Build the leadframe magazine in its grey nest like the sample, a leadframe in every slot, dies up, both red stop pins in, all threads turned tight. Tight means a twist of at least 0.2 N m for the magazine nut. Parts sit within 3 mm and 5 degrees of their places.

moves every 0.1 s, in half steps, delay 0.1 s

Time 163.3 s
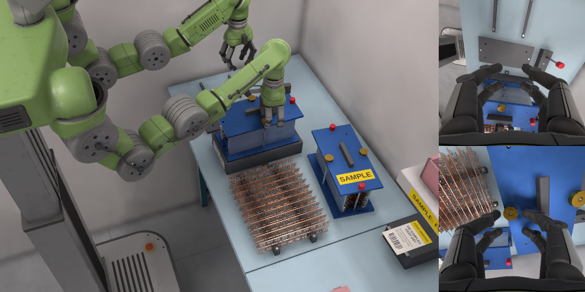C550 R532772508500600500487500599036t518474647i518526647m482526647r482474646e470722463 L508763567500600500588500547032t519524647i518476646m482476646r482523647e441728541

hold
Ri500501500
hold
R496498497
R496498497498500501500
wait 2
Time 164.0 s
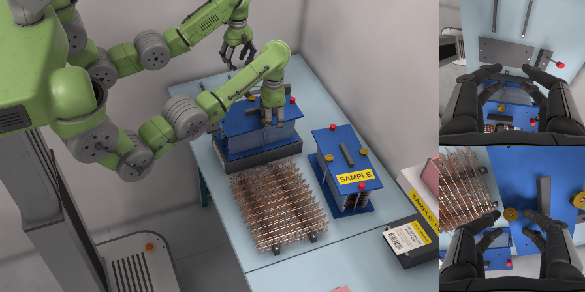C550 R532772508500600500487500599036t518474647i518526647m482526647r482474646e470723463 L508763567500600500588500547032t519524647i518476646m482476646r482523647e441728541

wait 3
R496500497
hold
hold
Ri500501500
hold
Rt500503500i500498500m500497500r500502500
Rt500505500i500495500m500495500r500505500
Rt500505500m500495500
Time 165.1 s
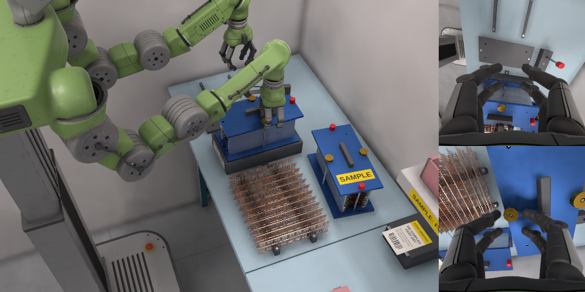C550 R532772507500600500487500599034t518475647i518525646m482525647r482475646e470722463 L508763567500600500588500547032t519524647i518476646m482476646r482523647e441728541

Rt500505500i500495500m500495500r500505500
Rt500505500i500495500m500495500r500505500
Rt500501500i500495500m500495500r500505500
Rt500500499i500495500m500495500r500505500
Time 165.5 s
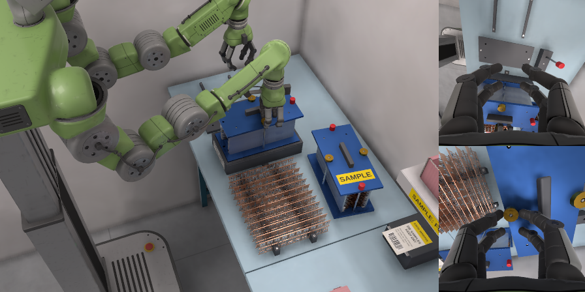C550 R532772507500600500487500599024t518480647i518519647m482519647r482481646e470722463 L508763567500600500588500547032t519524647i518476646m482476646r482523647e441728541

Ri500500499m500495500r500505500
Rm500495500r500505500
Ri500501500m500495500r500505500
Rm500495500r500505500
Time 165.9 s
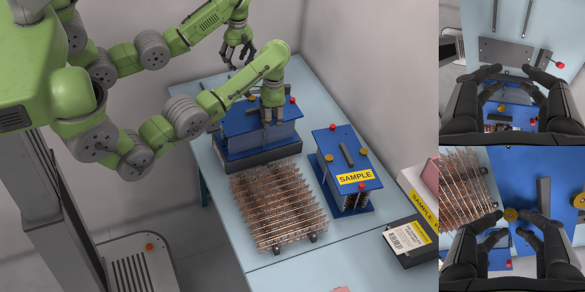C550 R532772508500600500487500599025t518478647i518519646m482513647r482486646e470722463 L508763567500600500588500547032t519524647i518476646m482476646r482523647e441728541

Rt501500500m500495500r500505500
Rm500494500r500505500
Rm500494500r500505500
Rr500505500
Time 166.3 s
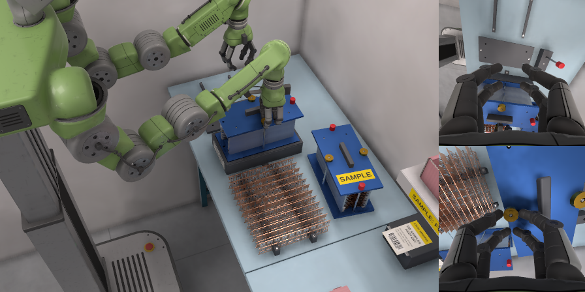C550 R532772507500600500487500599025t519478647i518519647m482508647r482492647e470723463 L508763567500600500588500547032t519524647i518476646m482476646r482523647e441728541

Rt499513496i500481493m500483491r500516492
Rt499525489i500465482m500468478r500532479
Rt499529485i500460476m500463471r500537472
Rt500529485i500461476m500463471r500537472
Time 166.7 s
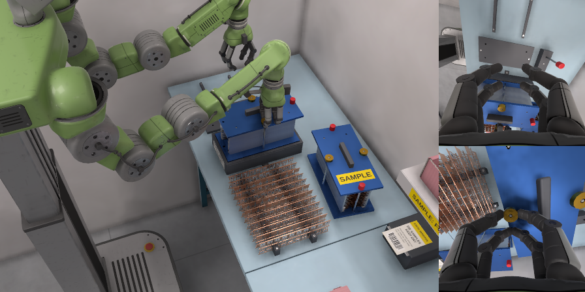C550 R531772508500600500487500599019t519481646i518516646m482504646r482495646e470723463 L508763567500600500588500547032t519524647i518476646m482476646r482523647e441728541

Rt500531483i500458472m500460467r500540468
hold
hold
R503496496501512497500
R502496495501526497500
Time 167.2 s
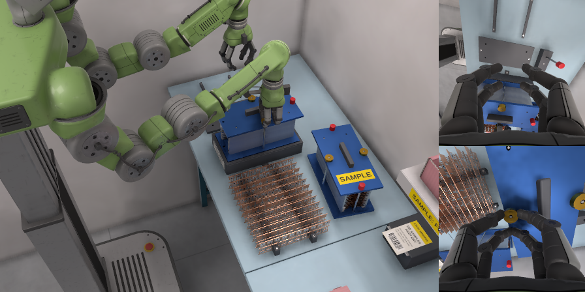C550 R531772507500600500488500599017t519482645i518515646m482504646r482495645e470723463 L508763567500600500588500547032t519524647i518476646m482476646r482523647e441728541

R503496492500534500500
R503496492500534500500
R503496494500522500500
hold
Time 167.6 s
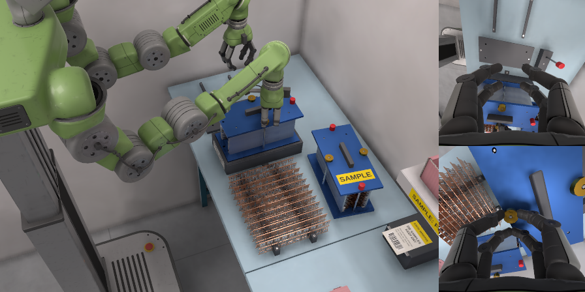C550 R531772507500600500510500600017t519482645i518515646m482504646r482495645e470724462 L508763567500600500588500547032t519524647i518476646m482476646r482523647e441728541

hold
R503496496499504498500t500523489i500467481m500468478r500532478
R503496496499508498500t500508497i500487495m500488494r500512494
R503496496501510497500t500499500i500500501m500501500r500499500
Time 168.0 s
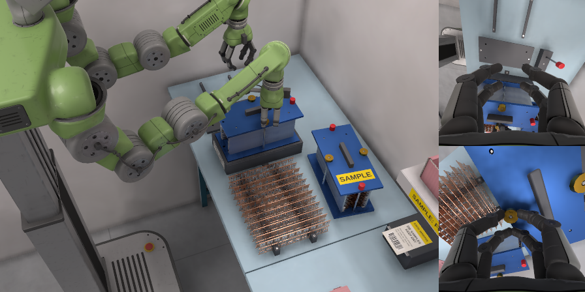C550 R531772507500600499513501599017t519482645i518515646m482504646r482495646e470724462 L508763567500600500588500547032t519524647i518476646m482476646r482523647e441728541

R502496495502510499500t500499500i500501500
R502498495500510500500t500499500i500502500m500501500r500499500
R502498495500514500500t500499499i500502499m500501499r500499499
R499498494500524500500t500495500i500504500m500506500r500494500
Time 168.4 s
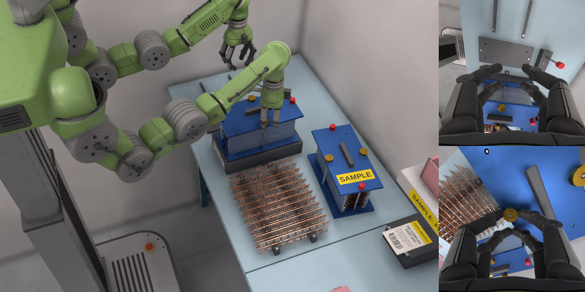C550 R532772506500600500520500598023t519479646i518518647m482507646r482492646e470725462 L508763567500600500588500547032t519524647i518476646m482476646r482523647e441728541

R496498493500534500500t499490500i500508500m500515500r500485500
R495498494500526500500t499491501i500506500m500517501r500484501
Rt500496501
Rt500502501i500501500
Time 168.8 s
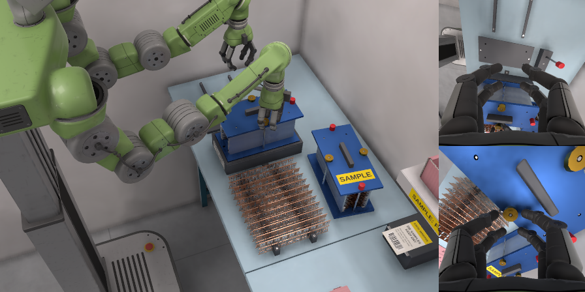C550 R532772505500600500537500593039t518470646i518524646m482520647r482479646e470726462 L509763567500600500588500547032t519524647i518476646m482476646r482523647e441728541

Rt500504500
Rt500502500i500498500m500496500r500503500
Rt500505500i500496500m500494500r500505500
Ri500496500r500505500
